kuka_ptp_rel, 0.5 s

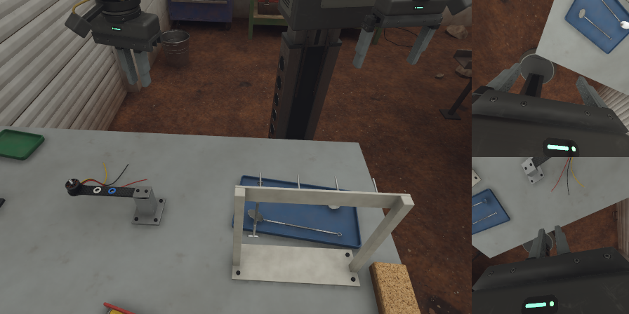R joints -20 125 8 98 -69 30 138, 414 -583 266, 0 1 -100, -43 -90 0, 19. L joints 138 -15 -122 90 -42 46 -157, 449 -85 295, 0 0 -100, 0 -100 0, 110. Torso joints 738. Camera 937 -476 574, -67 12 -73, 15 99 2

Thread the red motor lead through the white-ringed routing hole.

R: PTP_REL {A1 -16.12, A2 2.11, A3 3.48, A4 -24.23, A5 0.62, A6 6.65, A7 15.79}
L: PTP_REL {A1 0.09, A2 0.09, A3 0.12, A4 0.22, A5 -0.01, A6 -0.10, A7 0.11}
